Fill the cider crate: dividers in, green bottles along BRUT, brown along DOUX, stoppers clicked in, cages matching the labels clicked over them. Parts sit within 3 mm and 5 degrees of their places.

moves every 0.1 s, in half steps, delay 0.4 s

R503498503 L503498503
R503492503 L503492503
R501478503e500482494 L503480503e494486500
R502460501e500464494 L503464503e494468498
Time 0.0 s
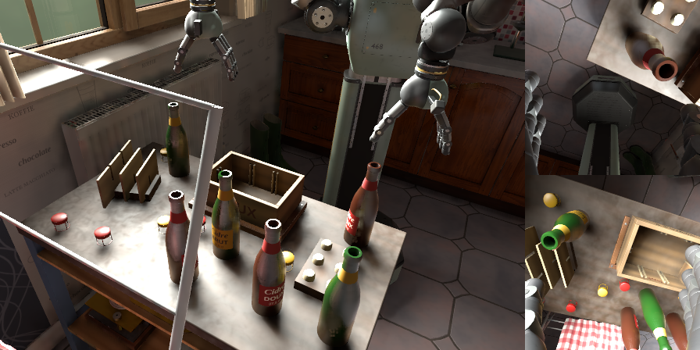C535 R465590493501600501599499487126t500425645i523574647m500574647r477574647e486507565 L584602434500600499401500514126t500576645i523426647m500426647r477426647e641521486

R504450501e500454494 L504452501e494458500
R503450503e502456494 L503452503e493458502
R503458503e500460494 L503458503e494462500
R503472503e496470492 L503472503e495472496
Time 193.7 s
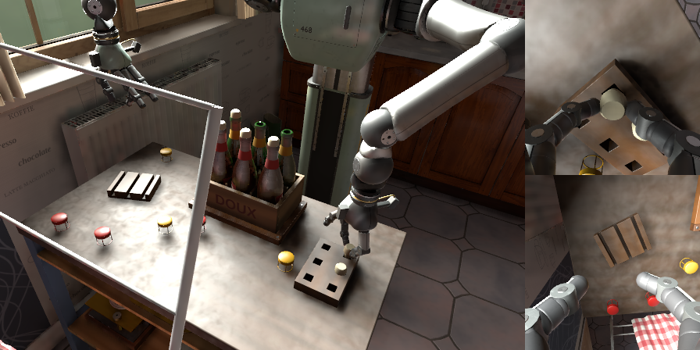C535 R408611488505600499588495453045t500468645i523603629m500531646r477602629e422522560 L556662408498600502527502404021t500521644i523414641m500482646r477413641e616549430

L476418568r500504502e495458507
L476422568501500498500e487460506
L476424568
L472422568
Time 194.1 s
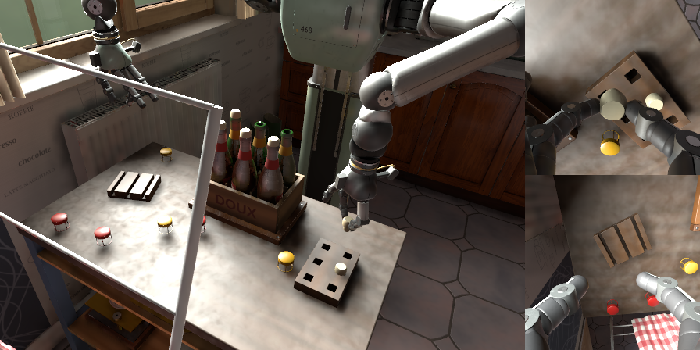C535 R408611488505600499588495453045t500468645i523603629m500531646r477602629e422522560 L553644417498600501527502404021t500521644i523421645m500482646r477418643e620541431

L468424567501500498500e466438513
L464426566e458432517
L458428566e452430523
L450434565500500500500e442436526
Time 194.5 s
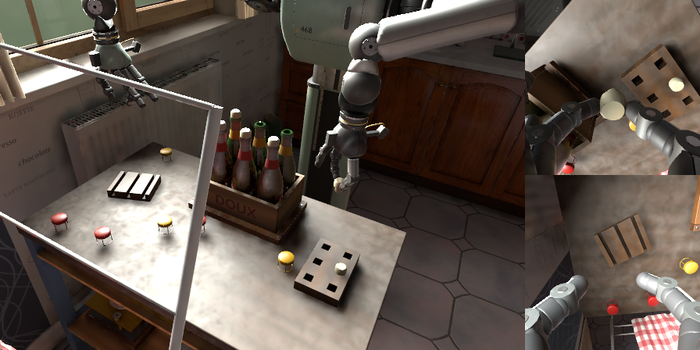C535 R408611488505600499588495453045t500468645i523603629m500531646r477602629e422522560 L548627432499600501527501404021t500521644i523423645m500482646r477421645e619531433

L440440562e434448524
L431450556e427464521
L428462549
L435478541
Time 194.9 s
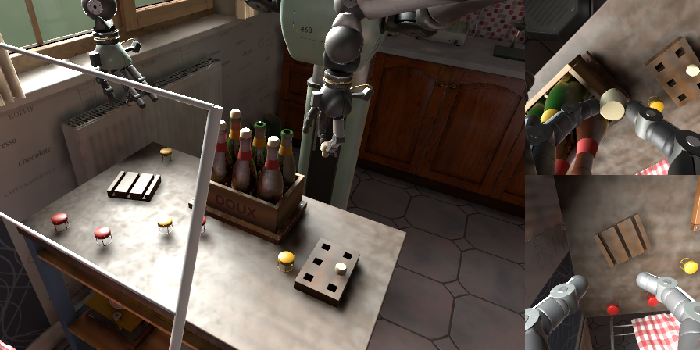C535 R408611488505600499588495453045t500468645i523603629m500531646r477602629e422522560 L540613444499600501527501404021t500521644i523423645m500482646r477421645e611518437

L451492531500500500500
L471504517
L488512509500500500500
L499510502
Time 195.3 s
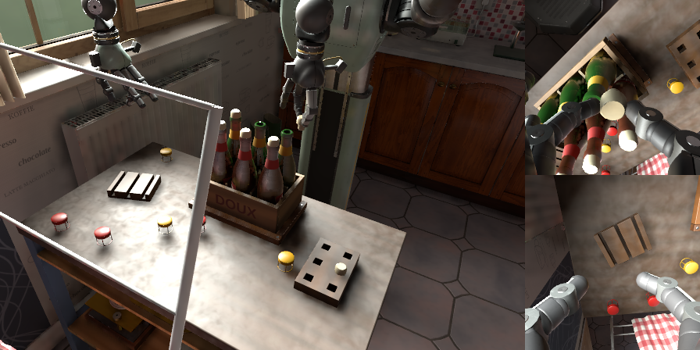C535 R408611488505600499588495453045t500468645i523603629m500531646r477602629e422522560 L524602458499600501527501404021t500521644i523423645m500482646r477421645e597508442

hold
hold
hold
L504512501501500503500
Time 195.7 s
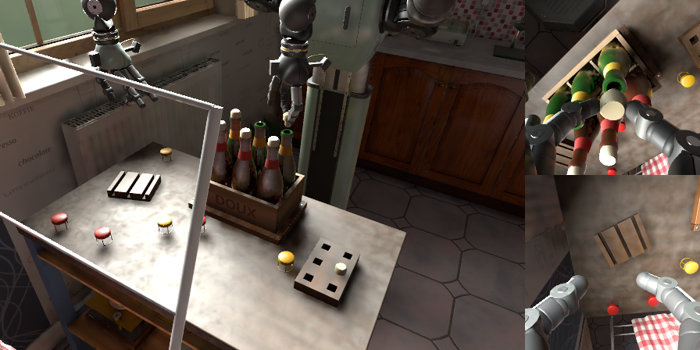C535 R408611488505600499588495453045t500468645i523603629m500531646r477602629e422522560 L518603462500600501527500404021t500521644i523423645m500482646r477421645e588508444

L504524499
L505528498
L503524499
hold
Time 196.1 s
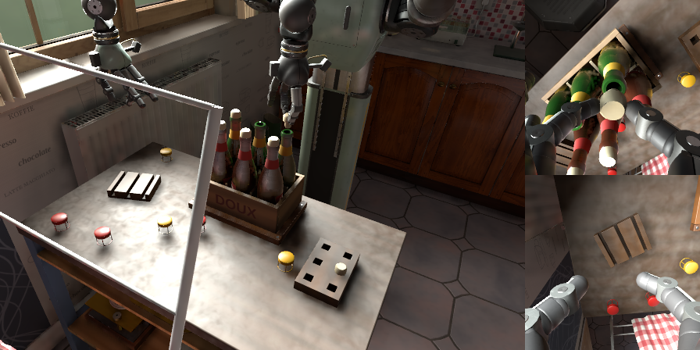C535 R408611488505600499588495453045t500468645i523603629m500531646r477602629e422522560 L518604462500600501527501404021t500521644i523423645m500482646r477421645e587509443

L503502503
hold
hold
L502500501t500493498m500509497
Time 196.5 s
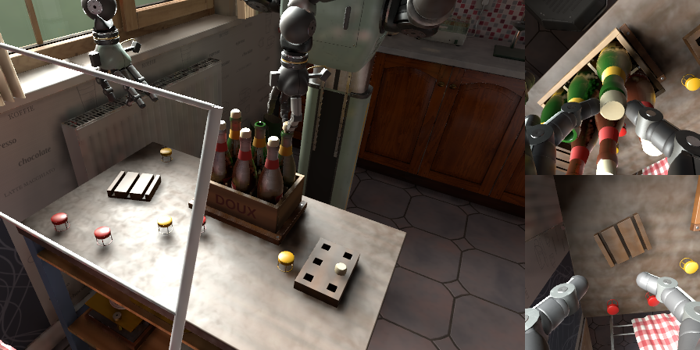C535 R408611488505600499588495453045t500468645i523603629m500531646r477602629e422522560 L518610461499600501527501404021t500521644i523423645m500482646r477421645e587512442

Lt500498499m500503499
L502502501t500501500m500499500
L504502501
Lt500501500
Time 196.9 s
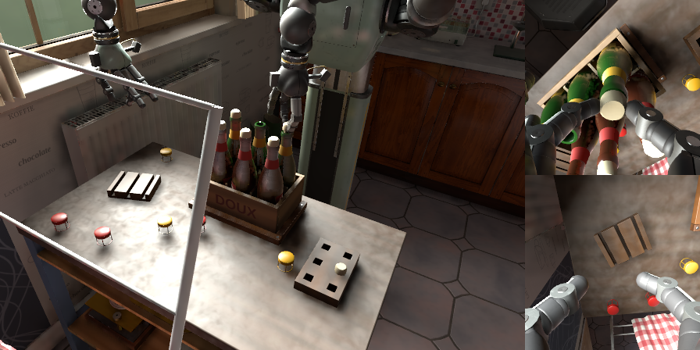C535 R408611488505600499588495453045t500468645i523603629m500531646r477602629e422522560 L518610461499600501527501404021t500521644i523423645m500482646r477421645e587513441

L504500501t500501500m500499500
Lt500503500m500497500
L502494501t500508500i500492496m500492500r500492496
L503478503t500508500i500484491r500486492
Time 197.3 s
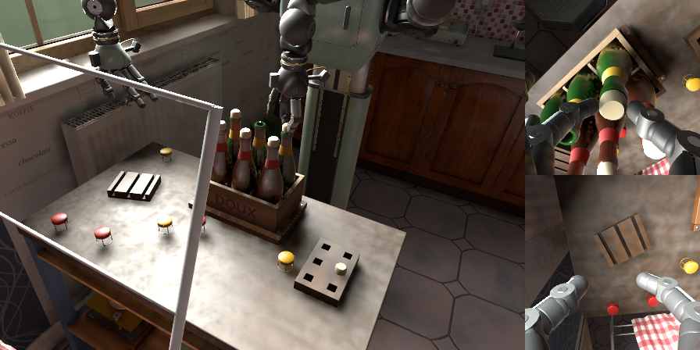C535 R408611488505600499588495453045t500468645i523603629m500531646r477602629e422522560 L518610461499600501527501404024t500522645i523423645m500480646r477421645e587513441

L502466505502500501500t500505500i500483491r500483489e507480509
L499472515508500503500i500484489r500485489
L496486524513500505500i500489492r500489492
L494498528516500503500i500493494m500499500r500493494
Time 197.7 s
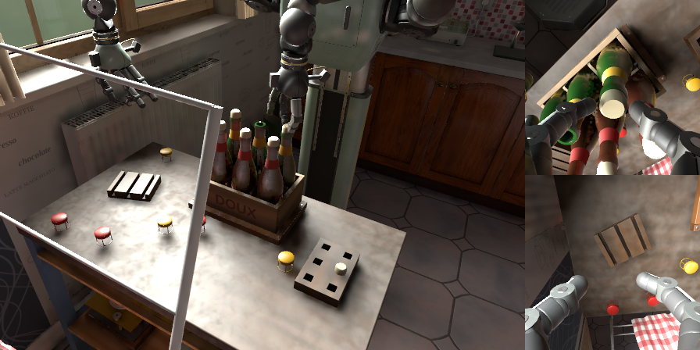C535 R408611488505600499588495453045t500468645i523603629m500531646r477602629e422522560 L518610461499600501527501404030t500525645i523421645m500477646r477420645e587513441

L495504526514500503500
L498506516508500503500i500499499r500499499
L502506507r500496496
L503508503r500496496
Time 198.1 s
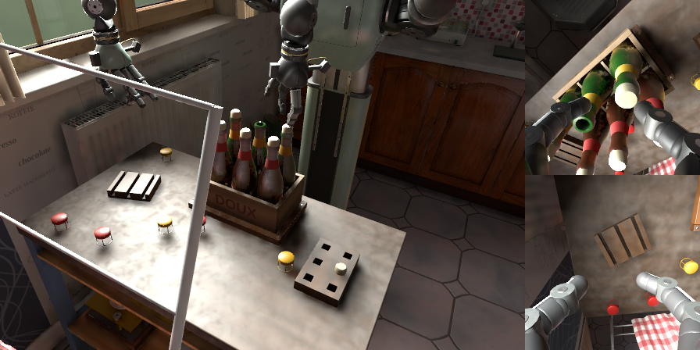C535 R408611488505600499588495453045t500468645i523603629m500531646r477602629e422522560 L517605465497600508527508404040t500530645i523400632m500472646r477400631e589511442

L504510501i500496497r500496496
L504512501r500498498
L504516501t500501501i500498498
L504520501
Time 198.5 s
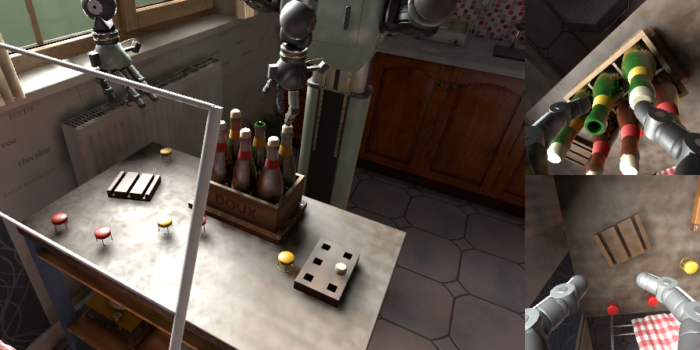C535 R408611488505600499588495453045t500468645i523603629m500531646r477602629e422522560 L516606468496599512527513404040t500530645i523400632m500472646r477400632e589513440

L503522503t500503502
hold
Lt500504503
Lt500505503
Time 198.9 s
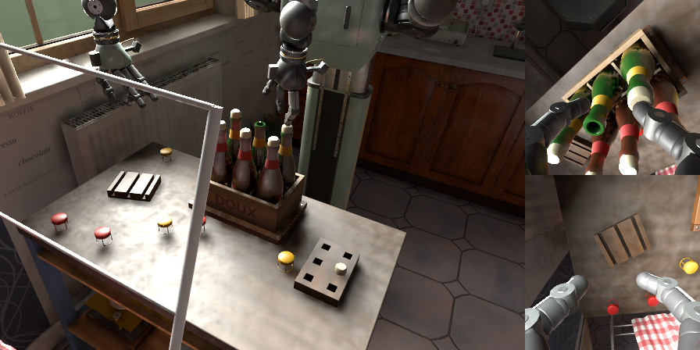C535 R408611488505600499588495453045t500468645i523603629m500531646r477602629e422522560 L516606468496599511527512404039t500528643i523397629m500472646r477401632e589514440

Lt500506503r500497498
L505518504t500506503
L506506502t500507503r500496496
L506494500r500498498
L519490490504500501500
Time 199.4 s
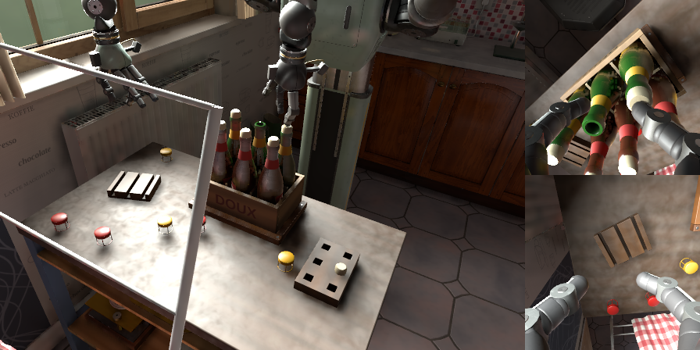C535 R408611488505600499588495453045t500468645i523603629m500531646r477602629e422522560 L516607468496599510527511404038t500527644i523397629m500472646r477401633e588513441

L536492477500500500500
L556504460t500498499e551500493
L569518448498500499500e565506489
L573528437496500501500t500497498e568516488
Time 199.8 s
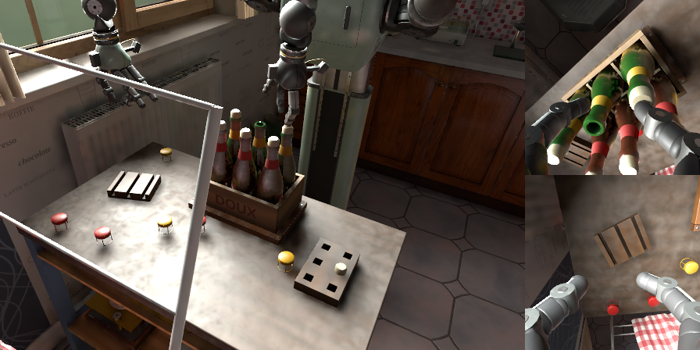C535 R407611488505600499588495453045t500468645i523603629m500531646r477602629e422522560 L516606468496599511527512404042t500531646i523397629m500472646r477398630e589513441

L570536429t500498499e562524488
L563544425496500499500e553528489
L555550422e539530491
L548554419496500499500
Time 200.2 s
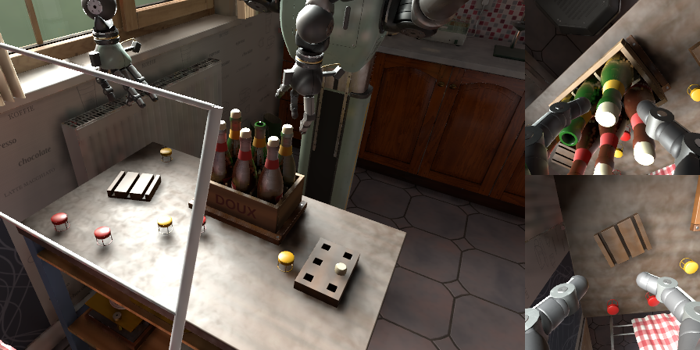C535 R408611488505600499588495453045t500468645i523603629m500531646r477602629e422522560 L526607459496599511527511404043t500532646i523397629m500472646r477398629e600514439

L537556418494498498500
L530562420
L524564419496500499500
L518566417496500501500
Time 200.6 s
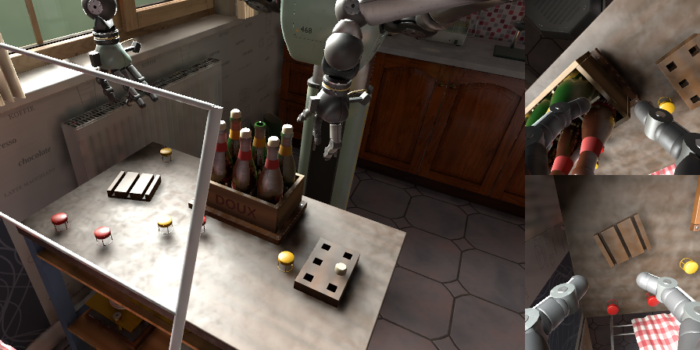C535 R408611488505600499588495453045t500468645i523603629m500531646r477602629e422522560 L540617442497600508527509404041t500531645i523397629m500472646r477398629e613519436

L517566417494500500500e484554484
L514568418
L511570419e473556486
L508568429496500501500e472560488
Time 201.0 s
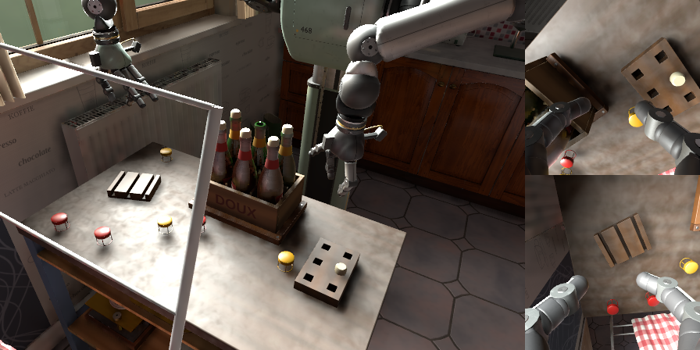C535 R408611488505600499588495453045t500468645i523603629m500531646r477602629e422522560 L546630424498600506527507404041t500531645i523397629m500472646r477398629e615527434

L507568443
L504558465
L504544482
L500522494
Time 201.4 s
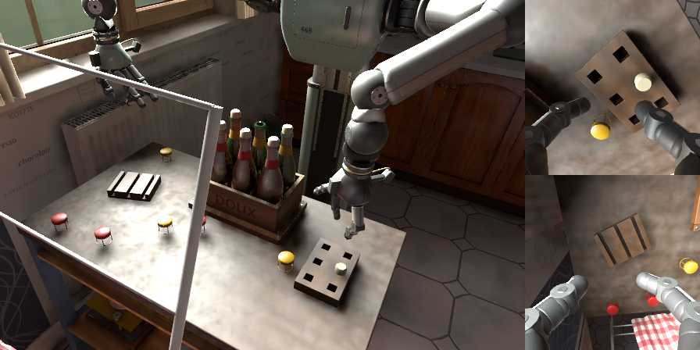C535 R408611488505600499588495453045t500468645i523603629m500531646r477602629e422522560 L549645406498600504527505404041t500531645i523397629m500472646r477398629e611538431

L502506501498500499500
hold
hold
L499510502t500498500m500501500
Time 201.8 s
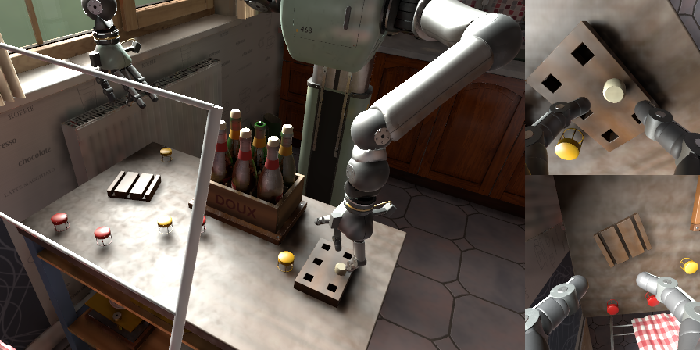C535 R408611488505600499588495453045t500468645i523603629m500531646r477602629e422522560 L550658396498600503527503404041t500531645i523397629m500472646r477398629e606548429

L499524502497498501500t500495500m500505500
L501532503t500491500m500508500
L501528503t500495500m500504500
L501516503t500495500m500504500
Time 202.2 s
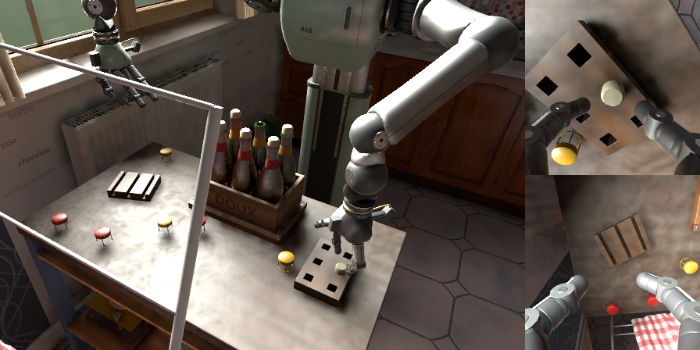C535 R408611488505600499588495453045t500468645i523603629m500531646r477602629e422522560 L550659396499600502527503404041t500531645i523397629m500472646r477398629e606549429

Lt500495500m500504500
Lt500497499i500501501m500505499r500501501
Lt500493498i500505504m500509497r500505504
Lt500491497i500506505m500513496r500506505
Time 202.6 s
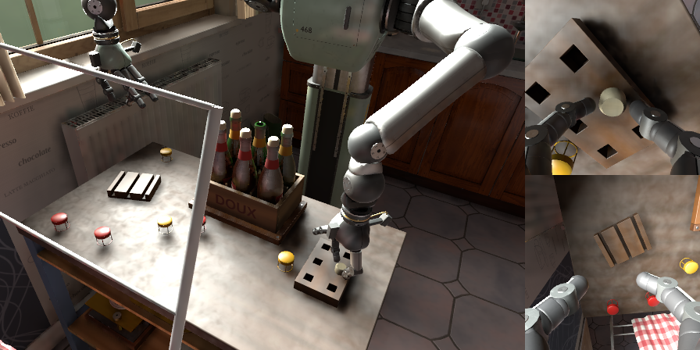C535 R408611488505600499588495453045t500468645i523603629m500531646r477602629e422522560 L549665396499600501528502404029t500524645i523397629m500477646r477398629e604552429

Li500506505r500506505
L502498501i500506505r500506505
Lt500491497i500506505r500507505
L502496501i500507505m500512496r500507505
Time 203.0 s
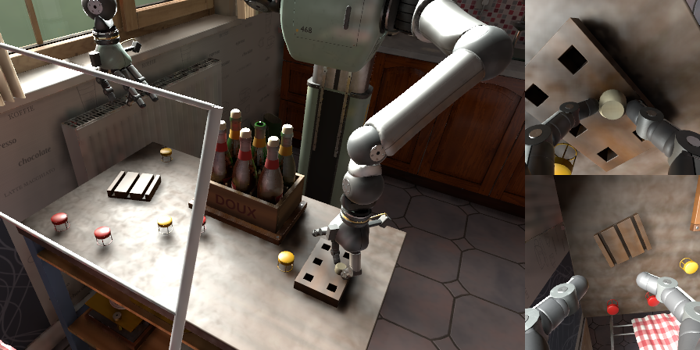C535 R408611488505600499588495453045t500468645i523603629m500531646r477602629e422522560 L549666397498600501528502404023t500521645i523398630m500481646r477399630e604553429

L502480501i500507504r500507504
L501462503r500507504
L500446506i500505503r500507504
L498434512i500507504r500507504
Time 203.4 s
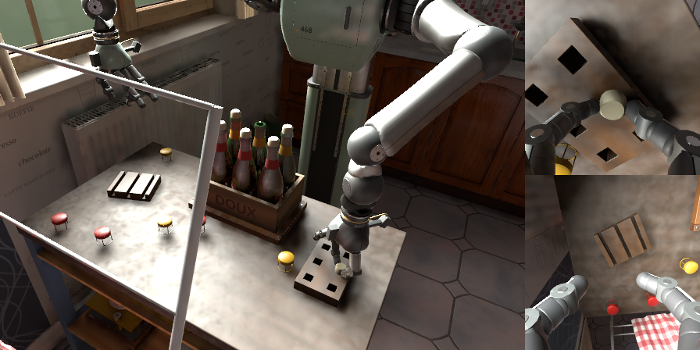C535 R408611488505600499588495453045t500468645i523603629m500531646r477602629e422522560 L549666396498600501528502404021t500521644i523406636m500482646r477406637e604553429

L489422526
L480414540e504450506
L474412550e497446508
L472416556i500502501r500501500e493452508
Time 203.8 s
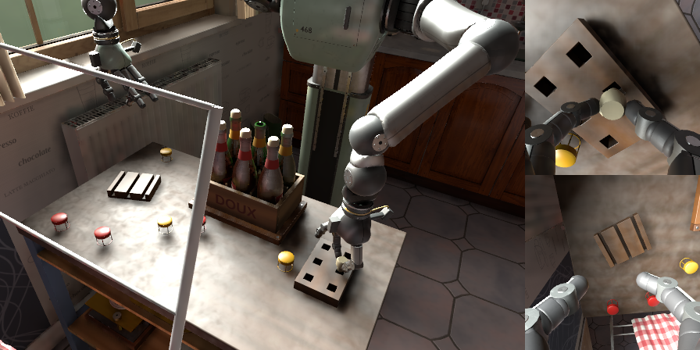C535 R408611488505600499588495453045t500468645i523603629m500531646r477602629e422522560 L549659397498600501528502404021t500520644i523413640m500482646r477415642e607549429

L469418559e491460507
L467420558i500502501r500501500
L467420558r500502501
L465422558e472442518
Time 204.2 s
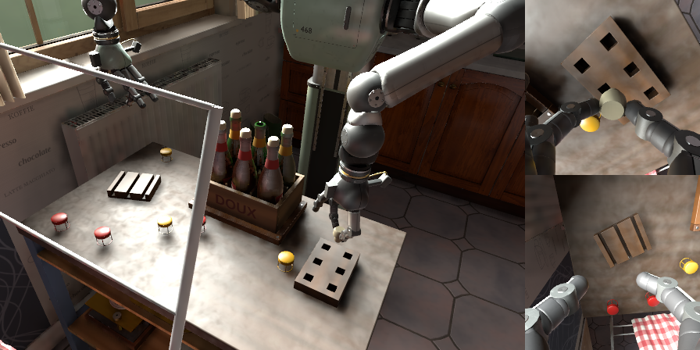C535 R408611488505600499588495453045t500468645i523603629m500531646r477602629e422522560 L545641404498600501528501404021t500520644i523419644m500482646r477420644e609538431

L461422563e467434522
L460426566e461432527
L456436571e457444525
L453446574
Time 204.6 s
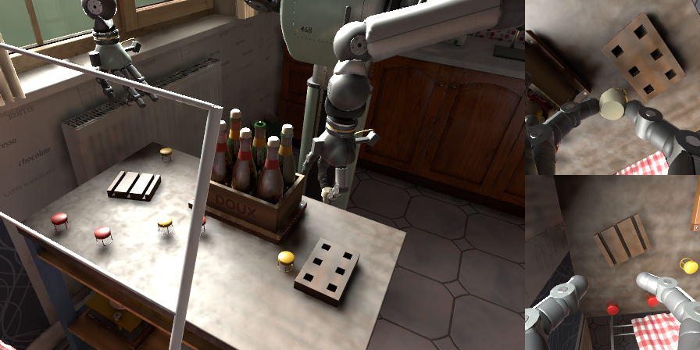C535 R408611488505600499588495453045t500468645i523603629m500531646r477602629e422522560 L538624417498600501528501404021t500520644i523421645m500482646r477421645e608529433

L449456578
L447466579e441462528
L444476582e433462534
L442482586501502498500
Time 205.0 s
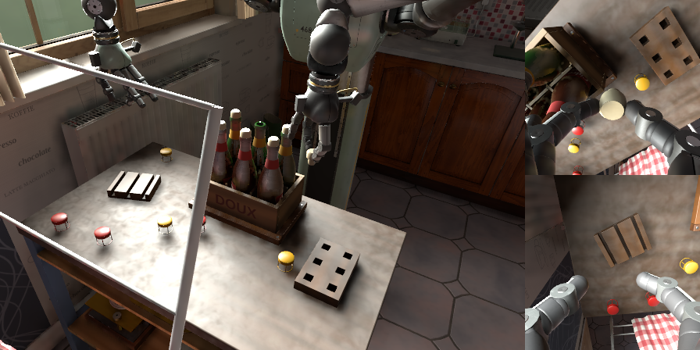C535 R408611488505600499588495453045t500468645i523603629m500531646r477602629e422522560 L528608431498600501528501404021t500520644i523421645m500482646r477422645e602515438

L443492584
L442498579
L451504567
L464510553
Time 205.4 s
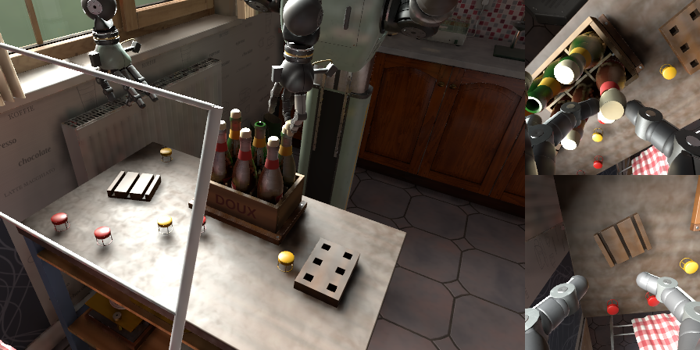C535 R408611488505600499588495453045t500468645i523603629m500531646r477602629e422522560 L516600449498600501528501404021t500520644i523421645m500482646r477422645e590507444

L480516533
L493518514
L501512504501500503500
hold
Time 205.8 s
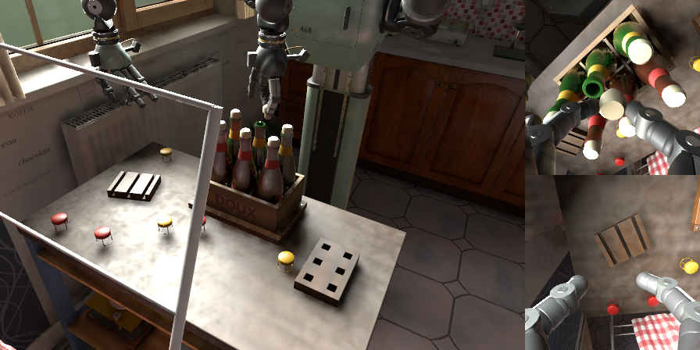C535 R407611488505600499588495453045t500468645i523603629m500531646r477602629e422522560 L504600466500600501527501404021t500520644i523421645m500482646r477422645e575507449

hold
hold
L502512501e494504500
L503524499e492510497
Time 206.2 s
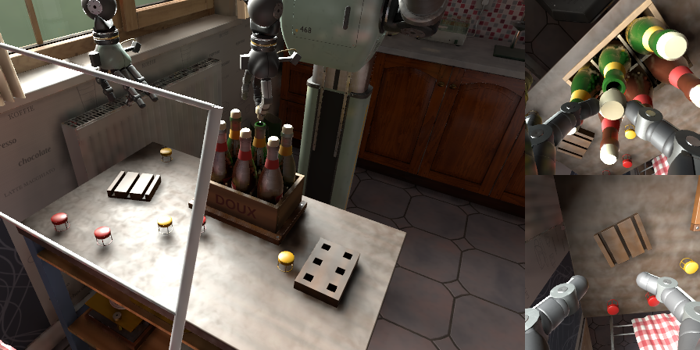C535 R408611488505600499588495453045t500468645i523603629m500531646r477602629e422522560 L501604471499600502527502404021t500520644i523421645m500482646r477422645e571509450

L504528499
L504524501
L504514501
hold
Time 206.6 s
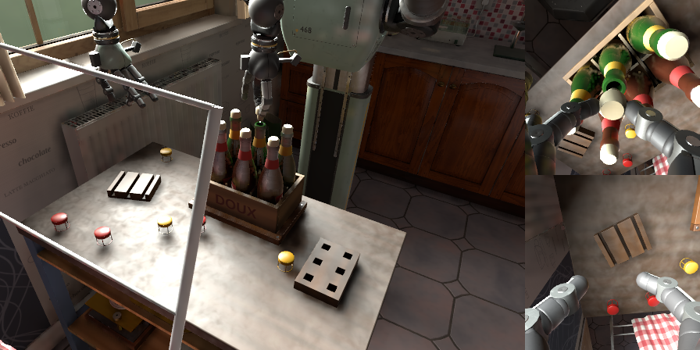C535 R408611488505600499588495453045t500468645i523603629m500531646r477602629e422522560 L500604471498600502527502404021t500520644i523421645m500482646r477422645e571509449

hold
Lt500494498m500509497
L502500501t500498499m500503499
L502502501t500501500m500499500
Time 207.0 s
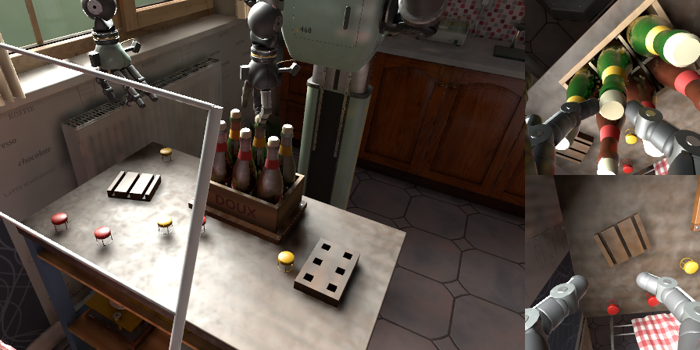C535 R408611488505600499588495453045t500468645i523603629m500531646r477602629e422522560 L501610470499600502527502404021t500520644i523421645m500482646r477422645e570512448

L504502501
L504502501t500501500m500499500
Lt500501500
L502498501t500503500m500497500
L502492501t500508500i500492496m500493500r500492496
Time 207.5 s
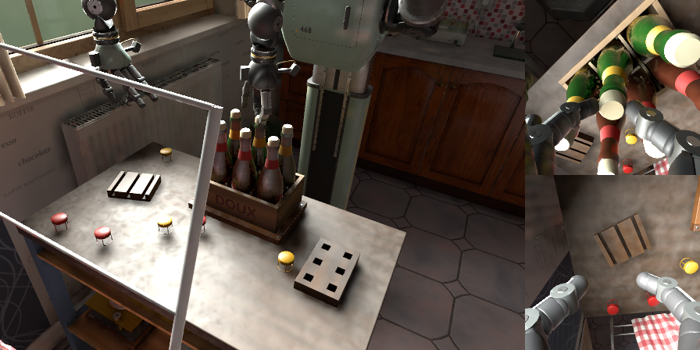C535 R408611488505600499588495453045t500468645i523603629m500531646r477602629e422522560 L500610471499600502527502404023t500521644i523421645m500480646r477422645e570512448

L504478501i500486492r500486492
L502468505502500501500i500486492m500495500r500481488
L500474517508500503500i500489492r500485490
L495484526511500504500i500492493r500489492
